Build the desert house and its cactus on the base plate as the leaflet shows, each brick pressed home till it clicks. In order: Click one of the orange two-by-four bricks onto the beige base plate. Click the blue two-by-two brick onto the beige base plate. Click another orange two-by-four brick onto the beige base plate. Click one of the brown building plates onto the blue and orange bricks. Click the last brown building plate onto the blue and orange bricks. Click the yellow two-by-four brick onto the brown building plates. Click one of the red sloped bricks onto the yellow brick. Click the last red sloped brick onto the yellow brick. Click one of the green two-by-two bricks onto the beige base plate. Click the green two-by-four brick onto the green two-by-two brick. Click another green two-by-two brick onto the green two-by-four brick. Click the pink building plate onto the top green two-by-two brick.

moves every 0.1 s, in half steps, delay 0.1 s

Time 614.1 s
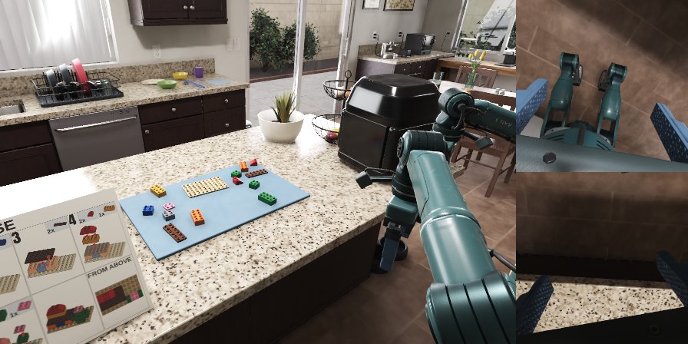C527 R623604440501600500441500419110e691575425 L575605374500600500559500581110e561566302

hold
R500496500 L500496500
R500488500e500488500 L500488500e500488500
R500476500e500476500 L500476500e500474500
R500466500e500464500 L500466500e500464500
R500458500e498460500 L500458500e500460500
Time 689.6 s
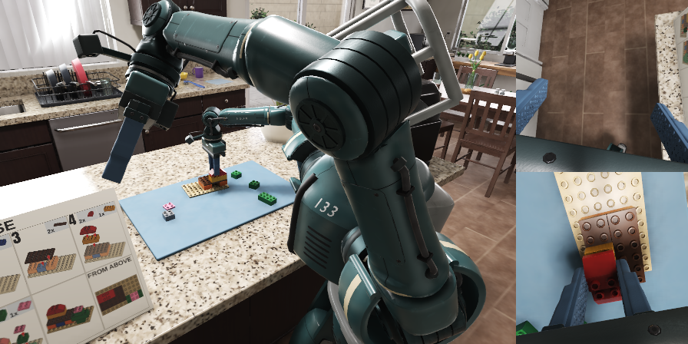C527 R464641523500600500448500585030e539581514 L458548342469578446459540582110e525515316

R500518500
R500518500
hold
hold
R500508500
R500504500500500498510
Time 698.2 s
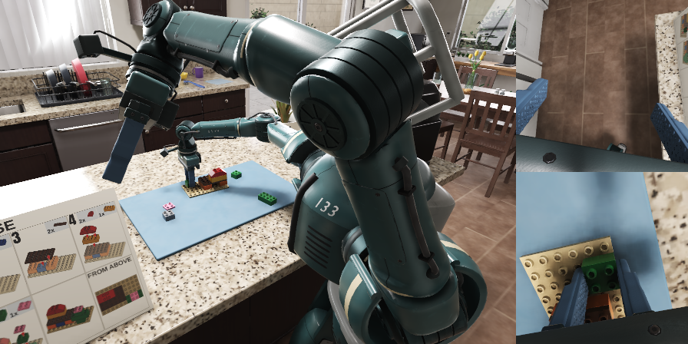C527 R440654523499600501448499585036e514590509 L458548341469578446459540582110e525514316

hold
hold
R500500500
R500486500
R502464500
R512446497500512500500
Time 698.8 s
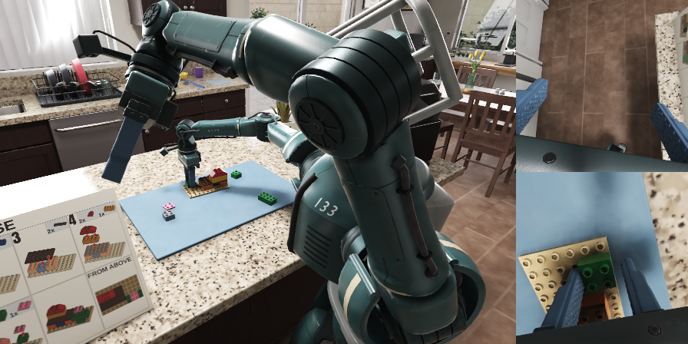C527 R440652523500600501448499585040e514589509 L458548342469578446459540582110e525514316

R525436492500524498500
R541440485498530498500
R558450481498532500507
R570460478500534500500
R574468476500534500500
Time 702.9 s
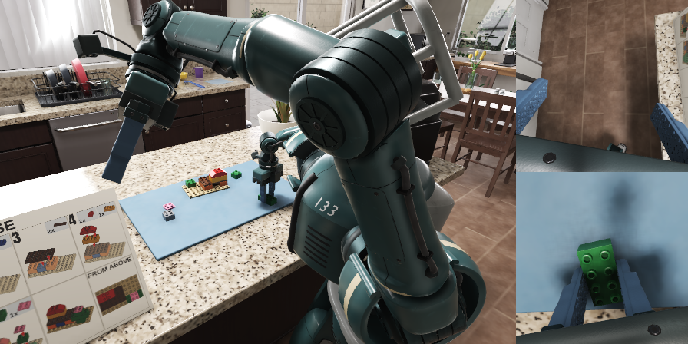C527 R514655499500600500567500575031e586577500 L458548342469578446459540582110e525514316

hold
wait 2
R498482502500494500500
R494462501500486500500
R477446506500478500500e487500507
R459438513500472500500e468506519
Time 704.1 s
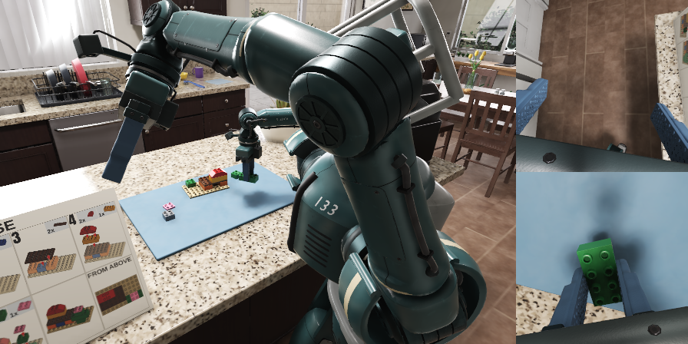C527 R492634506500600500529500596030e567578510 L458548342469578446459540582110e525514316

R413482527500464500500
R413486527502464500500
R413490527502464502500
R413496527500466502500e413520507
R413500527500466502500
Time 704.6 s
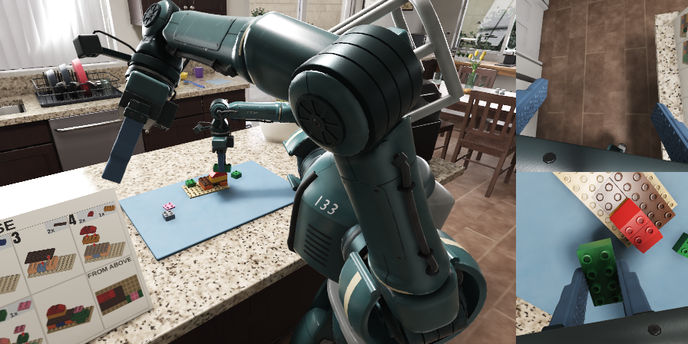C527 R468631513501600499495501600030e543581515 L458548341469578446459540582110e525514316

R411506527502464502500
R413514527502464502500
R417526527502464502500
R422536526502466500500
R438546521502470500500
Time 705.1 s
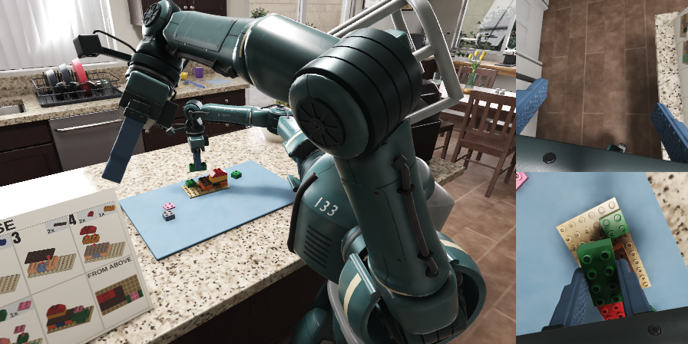C527 R445636520501600499461501592030e519585511 L458548342469578446459540582110e525514316

R459550515502474502500
R479542510502482502500
R494530505502490502500
R500516502
R500506500500498500500
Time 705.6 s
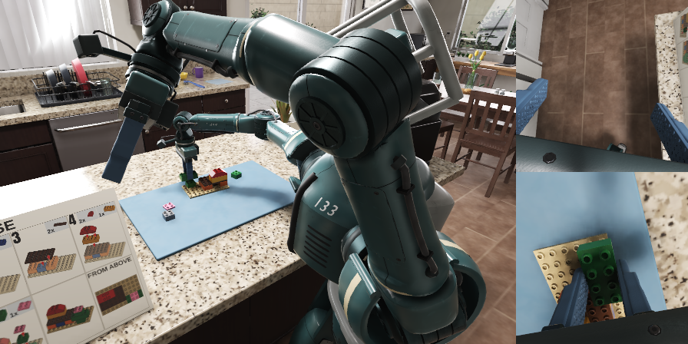C527 R439646522500600500448500585030e513588509 L458548342469578446459540582110e525514316

hold
hold
hold
R506502501
R510506499
R508508499
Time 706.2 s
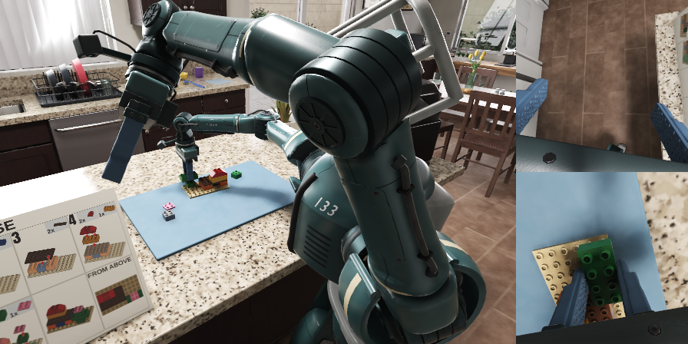C527 R439646522500600500447500585030e514588509 L458548342469578446459540582110e525514316

R502506500
R500506500
R500508500
R500512500
R500518500
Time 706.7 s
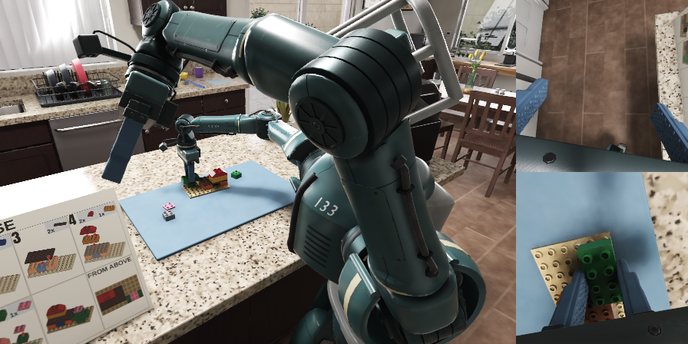C527 R440648522500600500447500585030e514588510 L458548341469578446459540582110e525514316

R500518500
R500516500500500498500
hold
hold
R500508500
R500502500500500498510
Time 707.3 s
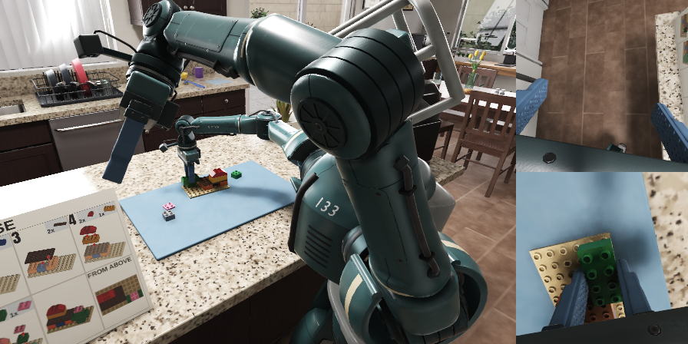C527 R440649522500600500448500585030e514588509 L459548341469578446459540582110e525514316

hold
R500500500500500500500
hold
R500496500
R500484500
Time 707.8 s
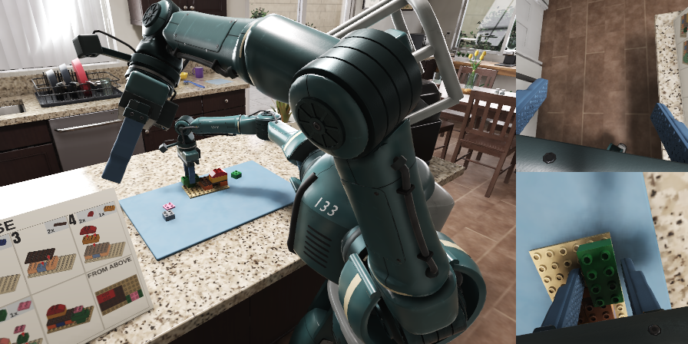C527 R440649522501600500448500585040e514588509 L458548341469578446459540582110e525514316

R502466502
R511448507500496500500
R527440514500490500500
R552448526500486500500
R571460538500486500507
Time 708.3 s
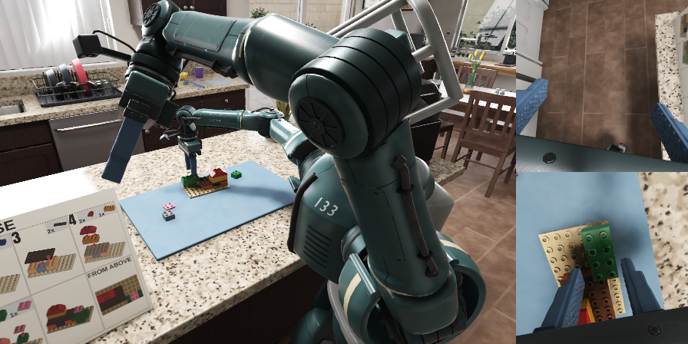C527 R443638524501600501445500583040e517586511 L458548342469578446459540582110e525514316

R581476543498486500500
R583492545498484500500
R585504545500484500500
R585514545500486500500e576490504
R579526543500486500500e564498501
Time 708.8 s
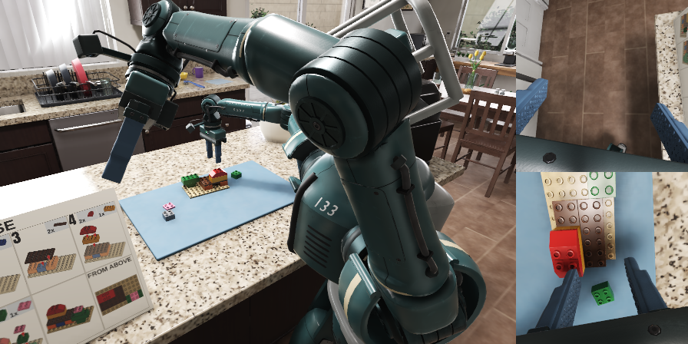C527 R467633537500600500432500573047e541581515 L458548342469578446459540582110e525514316

R569536538500488500500
R552542528500490500500
R537544519500490500500
R519536512500492500500
R508526505
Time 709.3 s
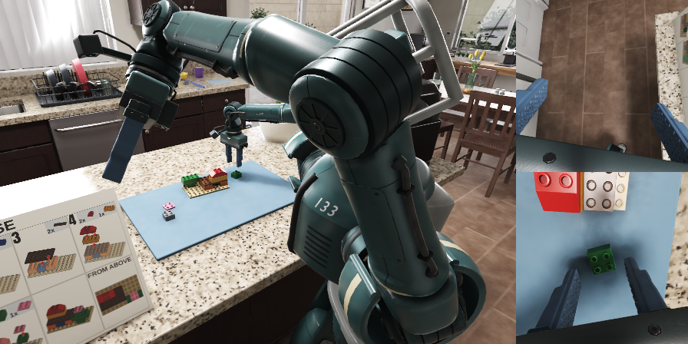C527 R482643544500600500425500566047e550580514 L458548342469578446459540582110e525514316

R502514500
R500506500
hold
hold
hold
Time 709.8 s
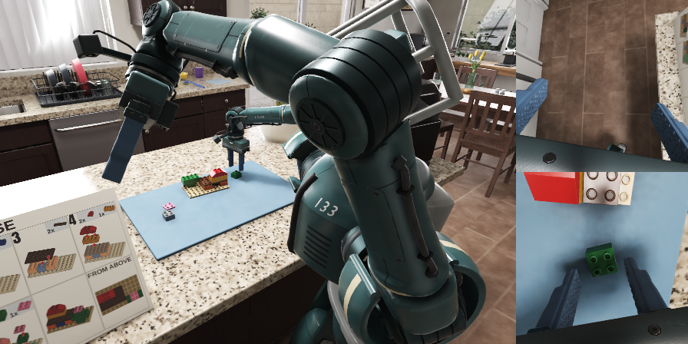C527 R483647545500600500424500565047e551580514 L458548342469578446459540582110e525514316

R500510500500498500500
R500520502500496500500
R502526502
R500528500
R500526500
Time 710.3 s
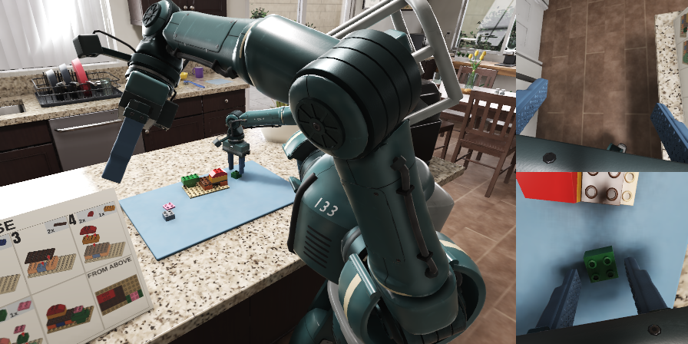C527 R483651545500600500423500564047e550580514 L458548342469578446459540582110e525514316

R500520500
R500512500
hold
R500502500
R500500500500500500460
R500500500500500500460
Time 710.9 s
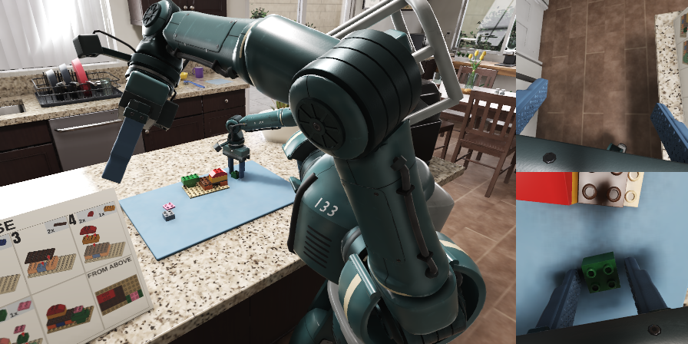C527 R483655545500600500423500564047e549580514 L458548342469578446459540582110e525514316

R498500500500500500460
R500500500500500500461
hold
hold
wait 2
R498482500500502500500
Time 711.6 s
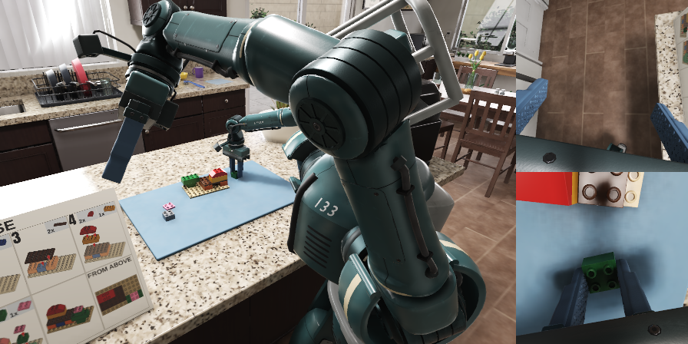C527 R483655545500600500423500564030e549580514 L458548342469578446459540582110e525514316

R496460498500504500500
R489438493500508500500
R475424486500510500500e492502501
R458422476500512500500e478510502
R441428467500514500500
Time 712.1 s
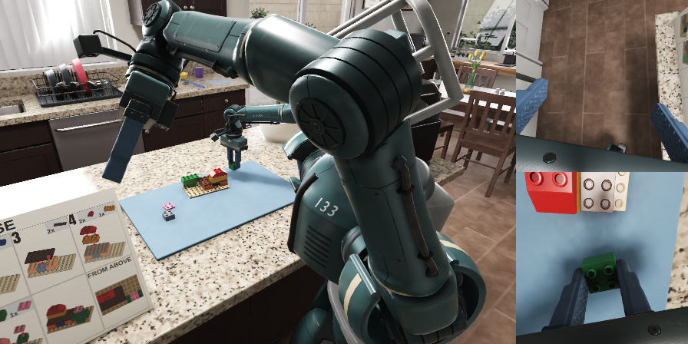C527 R480642544500600500426500568030e549580514 L458548342469578446459540582110e525514316

R427440460498514498500
R419456455498514498500
R414474453500514500500
R412490452500514500500
R412512452500514500500
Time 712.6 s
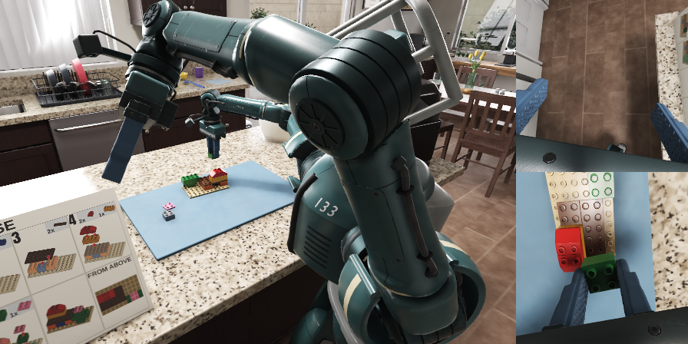C527 R457627531500600500437500578030e527583513 L458548342469578446459540582110e525515316

R419532457500514500500
R440546469502512500500
R463552481502508500500
R483544491500506502500
R494532498500504502500
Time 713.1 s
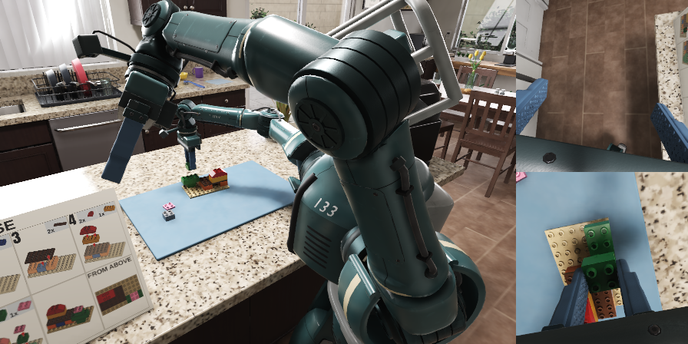C527 R441638522501600500446500584030e515587510 L458548342469578446459540582110e525515316

R498516500
hold
R500500500
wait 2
R500506500500502500500
R500510500
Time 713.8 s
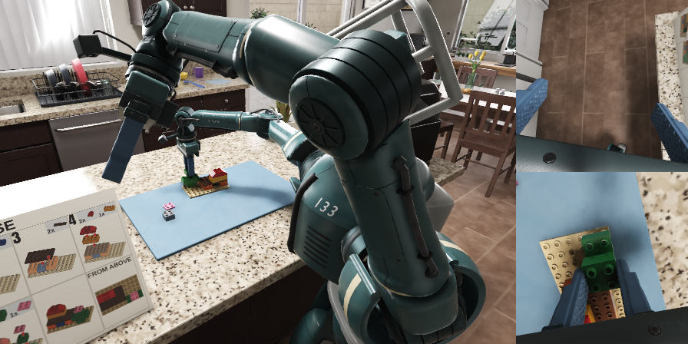C527 R440641522500600500447500585030e515587510 L458548342469578446459540582110e525515316

R500510500
R500510500
R500514500
R500518500
hold
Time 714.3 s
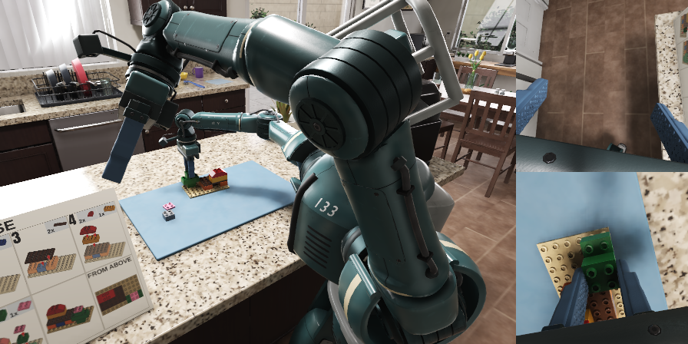C527 R440643522500600500448500585030e515588510 L458548341469578446459540582110e525514316

hold
R500512500
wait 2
R500508500
R500504500500500500510
R500502500
hold
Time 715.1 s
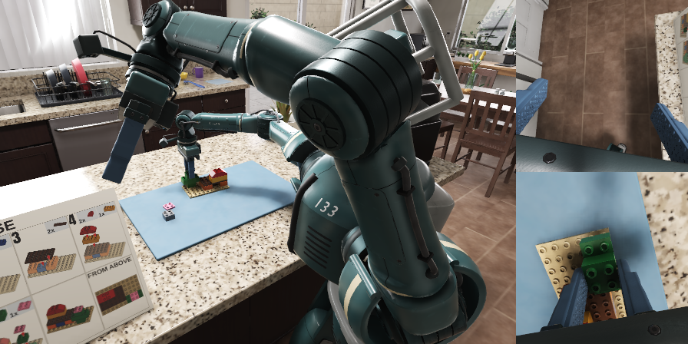C527 R440644522499600500448499585041e515588510 L458548342469578446459540582110e525515316

hold
R500496500
R500480500
R499464494500498500500
R489462467500494500500
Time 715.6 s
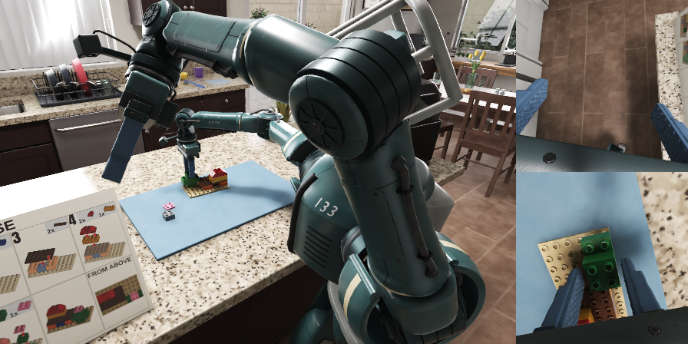C527 R440641522499600500448499585040e515588510 L458548342469578446459540582110e525515316

R479470438500490498507
R471488415500486498500
R466508405500486500500e465500487
R468524405500486500500
R469534411498486500500
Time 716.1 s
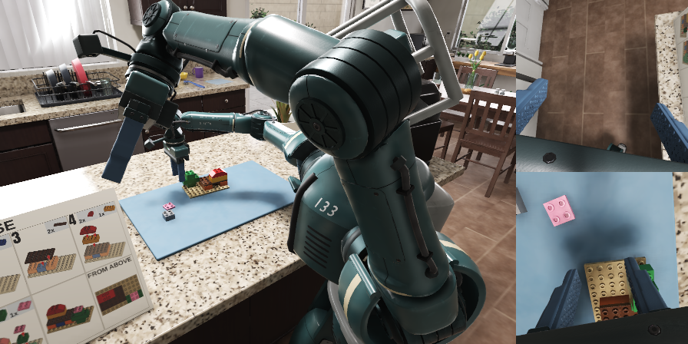C527 R433638502500600501439499579047e510587508 L458548342469578446459540582110e525514316

R476542428498488498500
R482544446500492500500
R489538469500494500500
R495528486500494500500
R498518496
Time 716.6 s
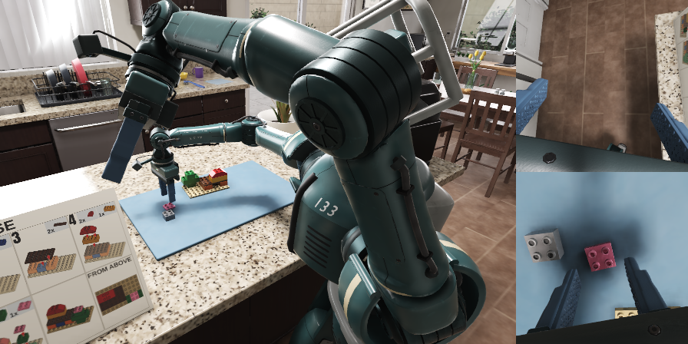C527 R428648487500600500432500573047e502591503 L458548342469578446459540582110e525514316

hold
hold
hold
R500512500
R500522500500498500500
R500526500
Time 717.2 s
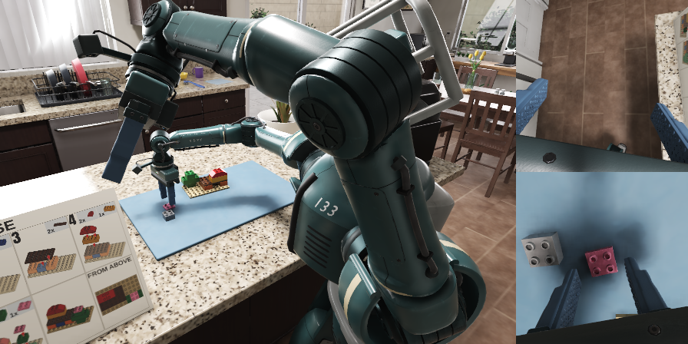C527 R428651486500600500431500572047e502592503 L458548342469578446459540582110e525514316

R498524500
R500518500
R500510500
hold
hold
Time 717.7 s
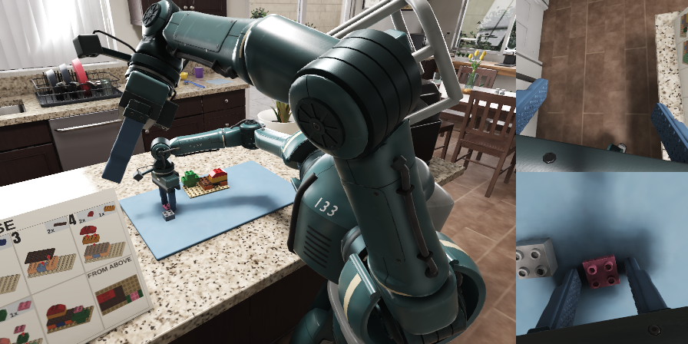C527 R428656486500600500430500572047e501593503 L458548342469578446459540582110e525514316

R500500500500500500460
R500500500500500500460
R500500500500500500460
R500500500500500500465
hold
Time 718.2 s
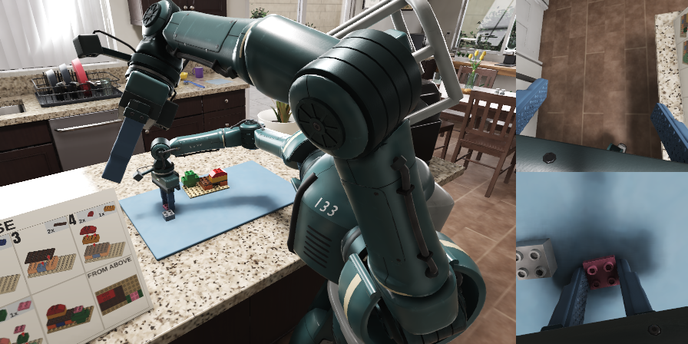C527 R428656486500600500430500572031e501593502 L458548342469578446459540582110e525514316

hold
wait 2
R502480502500502500500
R503458508500506500500
R508440525500508500500
R515432541500510500500
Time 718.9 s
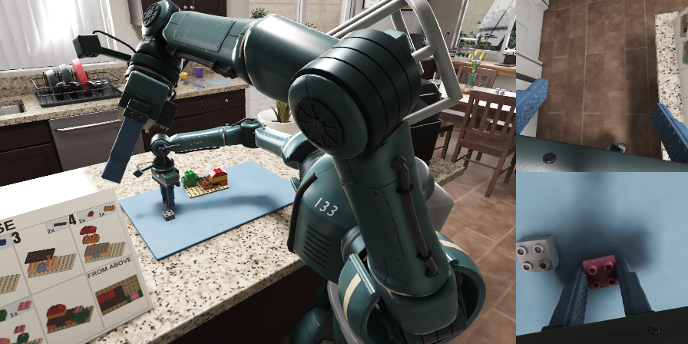C527 R428652487500600500432500573031e502592503 L458548342469578446459540582110e525514316

R523434564500512500500
R529444581500512500500
R532460591498514500500
R532474593500514500500
R529490585500510500500
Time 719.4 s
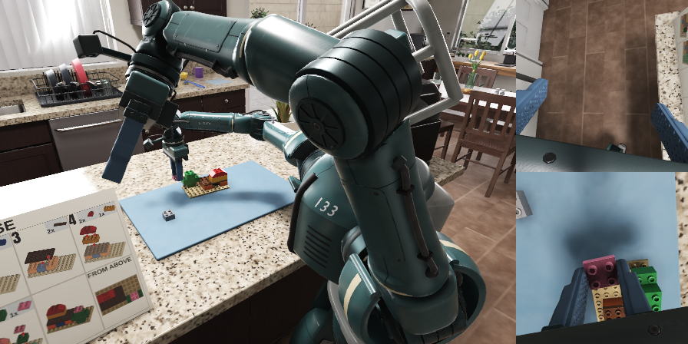C527 R435636506500600500441500581031e510587508 L458548342469578446459540582110e525514316

R522502568500508500500
R514514545502508500500
R508518525
R503514510
hold
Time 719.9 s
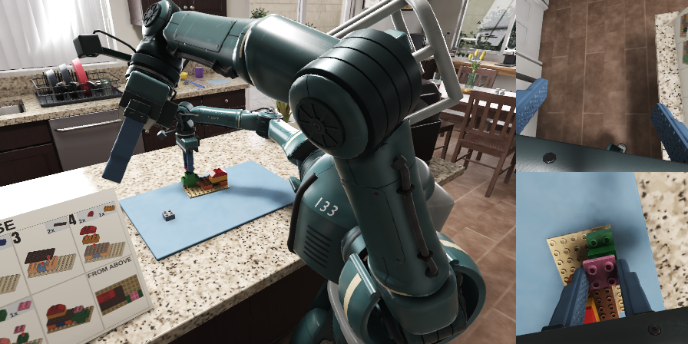C527 R440637522500600500447500585031e515587510 L458548342469578446459540582110e525514316

R500502500
hold
hold
hold
R500504500500502500500
R498508500
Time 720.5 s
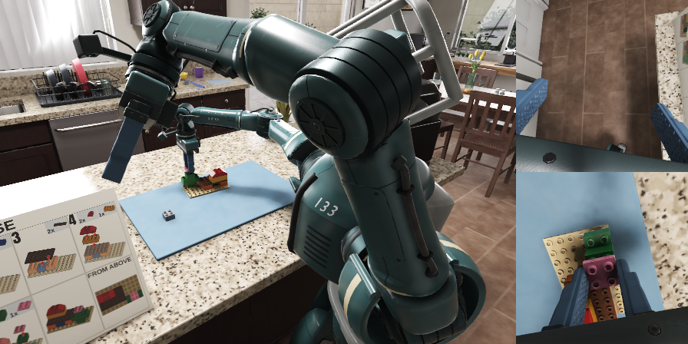C527 R440638522500600500448500585031e515587510 L458548342469578446459540582110e525514316

R498508500
R500510498
R500514500
R500516500
R500518500
